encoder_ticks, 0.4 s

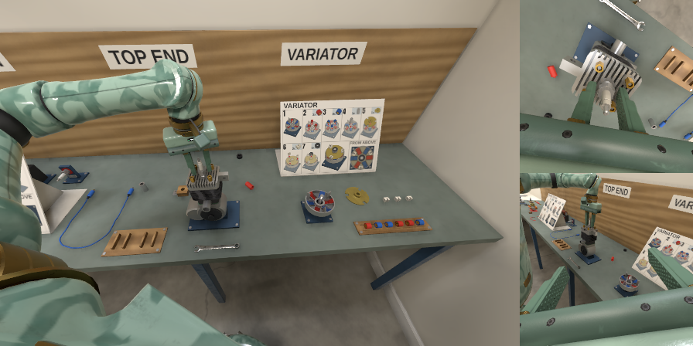R joints 10 38 29 131 -89 97 -87, 353 -235 352, 25 96 -12, 91 -19 36, 110. L joints 105 71 -92 121 133 -115 133, 403 330 230, 0 1 -100, -72 70 1, 29. Torso joints 323. Base. Camera 146 35 562, 65 30 -70, 43 -90 0
2165,2479,2381,3533,1039,3146,1061,110,3246,2858,1003,3420,3560,738,3567,29,323,0,0,2048

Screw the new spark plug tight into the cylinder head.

2165,2479,2381,3533,1039,3146,1061,110,3240,2860,1009,3421,3558,742,3532,0,323,0,0,2048
